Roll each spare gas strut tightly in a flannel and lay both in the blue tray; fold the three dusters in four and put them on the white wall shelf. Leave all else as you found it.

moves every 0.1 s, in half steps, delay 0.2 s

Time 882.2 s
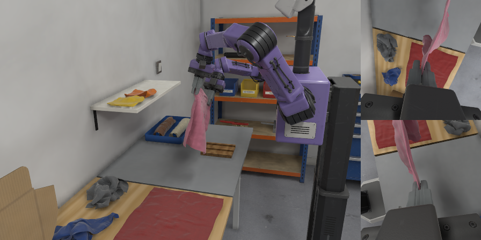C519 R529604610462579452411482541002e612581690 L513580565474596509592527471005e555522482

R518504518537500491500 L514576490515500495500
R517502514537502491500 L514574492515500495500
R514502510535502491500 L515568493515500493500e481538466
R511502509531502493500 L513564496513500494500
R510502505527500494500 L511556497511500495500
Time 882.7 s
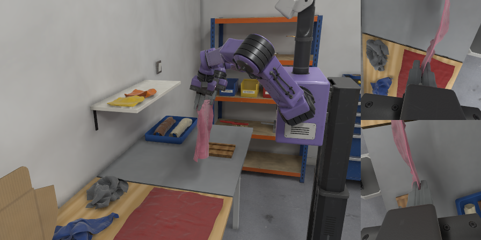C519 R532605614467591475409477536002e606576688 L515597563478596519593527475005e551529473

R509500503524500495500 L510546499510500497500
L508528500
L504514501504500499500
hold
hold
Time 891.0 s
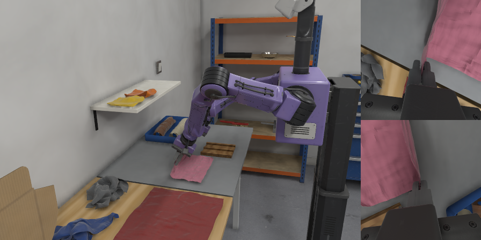C519 R509663625451587506418451530002e594599679 L490664572456587523585549479005e527555503

R559546480508502525500 L559546486509498524500
R554542484506502521500 L552540486508498520500
R548536485505502517500 L547536488508498519500
R544532487505502515500 L544534487507498517500
R542532487505502515500 L542532487505498515500
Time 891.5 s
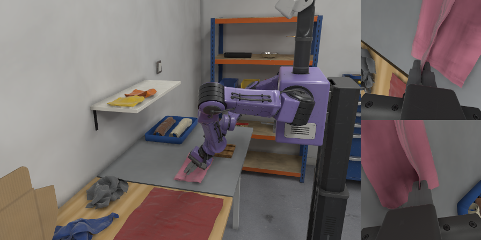C519 R522673621436576511429436529002e602606681 L502673569441576527575564484005e524568499

R540530488505502515500e525532494 L538528488504498513500
R529520491 L527520492503500510500
R515510495 L515510495502500506500
hold
hold
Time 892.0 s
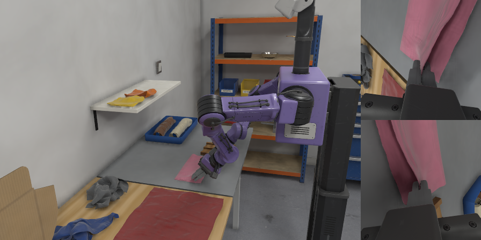C519 R530679619429569514435429528002e607612680 L510679566434569529569571487005e523578499

hold
hold
R500500500501500502510 L500500500500500500510
R500500500501500502506
R500500500
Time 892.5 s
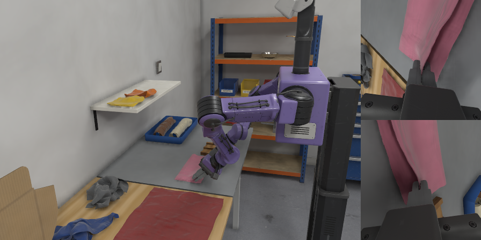C519 R530679619429569514435429528002e607612680 L511679566434569529569572487005e523579499

L500498500
R500498500500500500506 L500498500501500502507
hold
L500498500
hold
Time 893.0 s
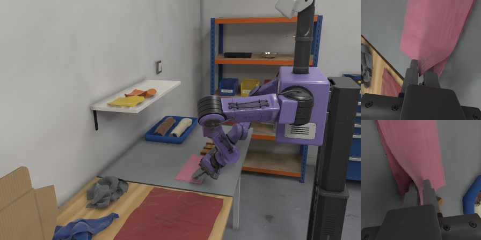C519 R530679619429569514436428527012e607613680 L510679566433569529568572487012e523579499

hold
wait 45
R500500500500500500506 L500500500500500500505
R500498500
hold
L500498500
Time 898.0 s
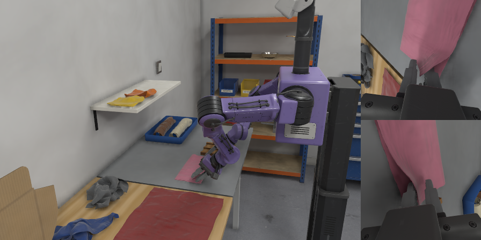C519 R530679619429569514436428527018e607612680 L510679566433568529568572487017e523579499

R502498499 L504498499
R515496495 L517496495
R531494491 L533494490
R542492487 L544492487
R546492486 L548490485
R546492486 L550492485
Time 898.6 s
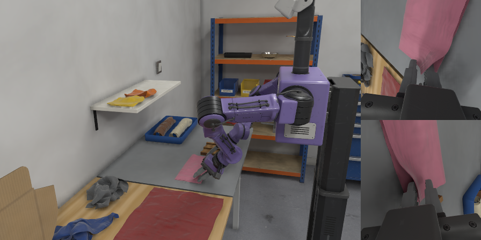C519 R533678618429569514436428527018e608612680 L514678565433569529568572487017e523579499

R544488487499500498500 L548490485499500498500
R533476490498500492500 L535478485498500492500
R521464494495498485500 L523462487495502485500
R511452497494498479500e504476513 L515452487494502481500e507438467
R508450498494498479500 L512450490494502479500e509434468
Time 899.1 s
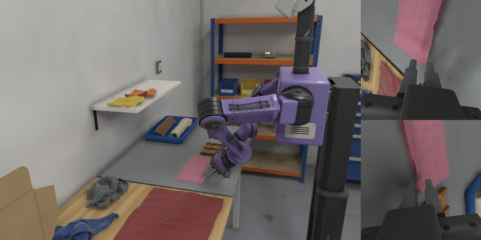C519 R542675615430571513434430528018e611612681 L523675562435570529570570486017e524580497

R506464498495498485500 L508464493495502485500e509456474
hold
R500494500
hold
L500500500
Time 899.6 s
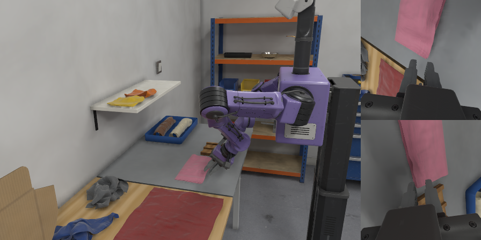C519 R543668615439578510427439529018e612608684 L525668560443578527577562483017e525569492

hold
R498498499495506497508 L498498494500500500509
R488494495488518493500 L491492484501500498500
R481490493479528487508 L484488474501500498509
R476488490476534484500 L482486468501500496500
R476488490474536485508 L481486466501500496508
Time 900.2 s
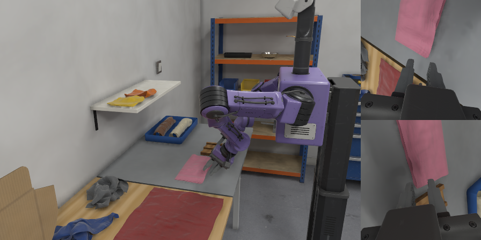C519 R542667615440579510427440533026e611608684 L524667560444578527577561483026e525568490

R476486490474536485500 L482486468503500495500
R477486492474536485508 L480486468503500497508
R478486490474536485500 L480486468503500497500
R475490487476538484504 L482484468501500498506
R473496485481540485500e465512475 L483482472
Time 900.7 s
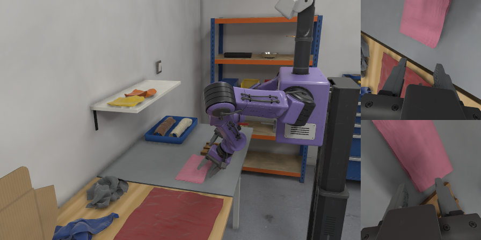C519 R537665613452587509433457561050e605609681 L520664553446579528579559484050e529563480

R471504482483540486505 L484478476499500498506
R469506482485540486500 L483476478
R469508482487542485504 L485476477500500500507
R469506482487542485500 L485476477
R471506480487542485504e457510463 L485478477500500500506
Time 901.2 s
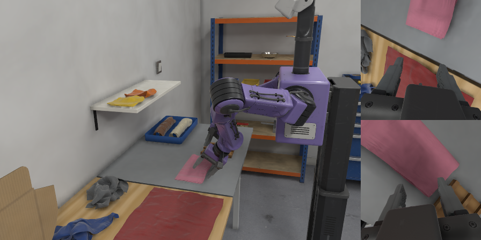C519 R532664610464593508450474583059e597610676 L517660547447580529580558484062e533558472

R468506478487542485500e462510464 L483478478
R471506480487542485504e462506464 L485478479498500501506
R471506480487542485500e464504463 L485476479
R471506480487542485505 L485476479500500500506
R468506478487542485500 L485476477
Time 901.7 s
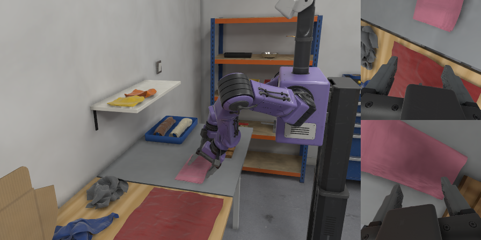C519 R525666606477597508476487596071e588612669 L513656542447580529580558484081e538554466

R468506478488542487504 L485476477500500500507
R468506478488542487500e471500465 L485478477
R476506482490534488500e479502471 L487482483
R484502490493520492500 L491488490
hold
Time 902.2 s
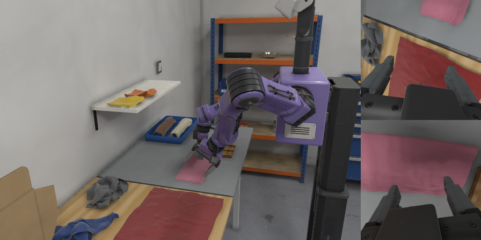C519 R519667601490599504506497600080e581612661 L510651538447580529580558484094e544550461

hold
hold
R494532495498510499497
R488566493496522495493e498528471
R484594490497528490500e495536457
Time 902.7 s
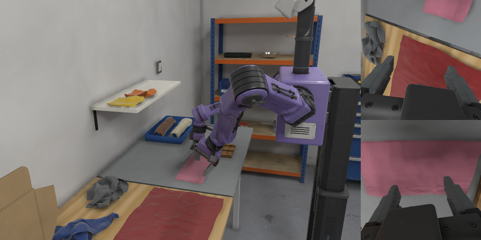C519 R517667600494600502515499599080e579612659 L509649536447580529580558484094e546548460

R484596490497530489500e494536454
R489568493
R495536497
R500512500498504501500
R501508502500502500493
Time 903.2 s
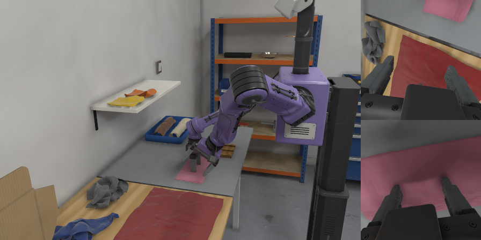C519 R513683598500600500532500595073e578617651 L509649536447580529580558484094e546548460

hold
hold
hold
R500508500500500500493
hold
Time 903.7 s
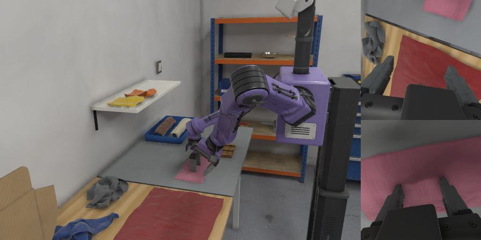C519 R513683598500600500533500594066e578617651 L509649536447580529579559484094e546548460

R501506502500500500493
hold
R501506502500500500493
hold
R502506501500500500493
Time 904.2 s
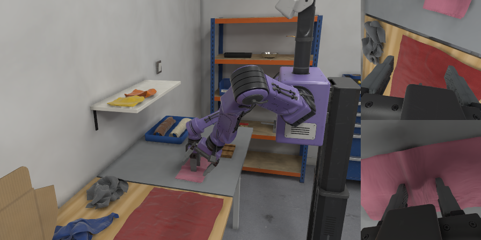C519 R513683598500600500533500594046e578617651 L509649536447580529579559484094e546548460

hold
R502506501500500500494
L500500500
hold
hold
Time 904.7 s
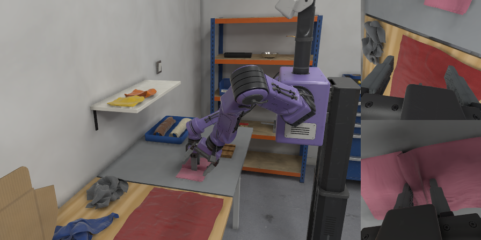C519 R513683598499600500533500594033e578617651 L509649536447580529579558484094e546548460

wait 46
R501506502499500498492
hold
hold
hold
R502506499500500500494
hold
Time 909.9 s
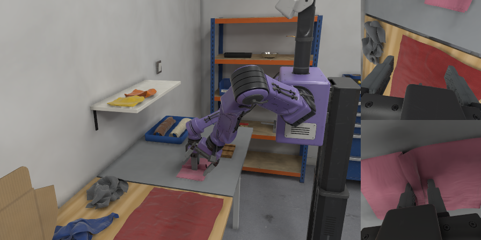C519 R513683598500600500533500594025e578617651 L509649536447580529579559484094e546548459

R502504501500500500497
hold
hold
hold
R501504502500498500495
hold
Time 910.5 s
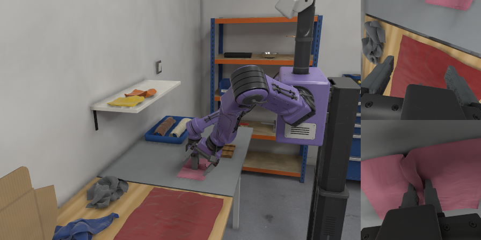C519 R513683598500600500534500594017e578617651 L509649536447580529580558484094e546548459

hold
hold
R500506500500500500495
hold
hold
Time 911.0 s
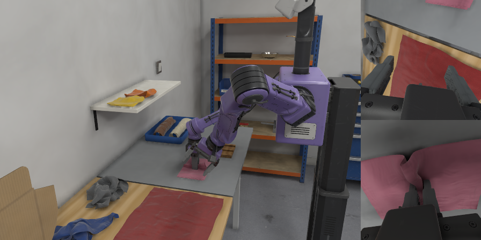C519 R513683598500600500533500594006e578617651 L509649536447580529579559484094e546548459

hold
R502504501499500498497
hold
hold
R501504502500500500500
hold
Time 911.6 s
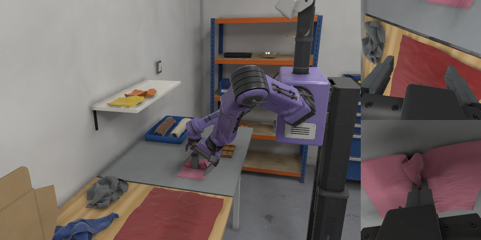C519 R513683598500600500533500594004e578617651 L509649536447580529580558484094e546548459

hold
R502488501
R502472501
R500456500e497486509
R500450500e494484508
R500448500e494484508
R500448500e495480510
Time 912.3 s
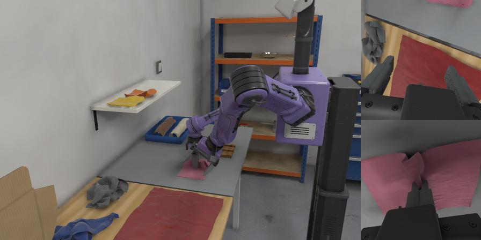C519 R513680598500600500533500594004e577616652 L509649536447580529580558484094e546548459

R502440499500496500500e493476512
R504434499501490502500e492472515
R506428500501486502500e492470515
R506426498501484502500e492468515
R506426498502484501500e491468513
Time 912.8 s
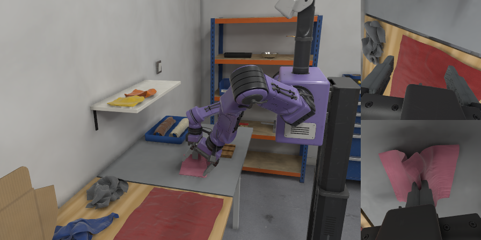C519 R514668598499600500531501595004e576611655 L509649536447580529580558484094e546548460

R506428498502484501500e491466511
R506426498503484503500e491466511
R506430498501486502500e493466511
R504450499501490502500
hold
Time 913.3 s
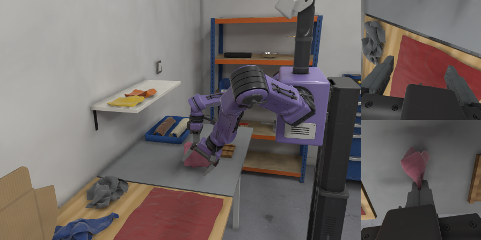C519 R515652598497600501520500598004e574605658 L509649536447580529580558484094e546548459

hold
hold
hold
hold
hold
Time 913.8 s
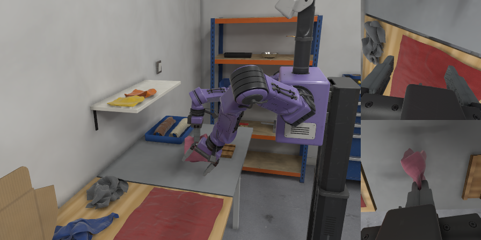C519 R515646598497600501516500599004e574601658 L509649536447580529580558484094e546548459

hold
hold
hold
hold
hold
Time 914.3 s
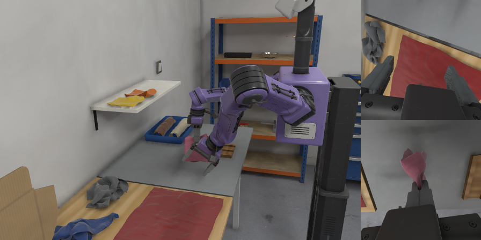C519 R515646598496600501516500599004e574601658 L509649536447580529580558484094e546548459

hold
hold
hold
hold
hold
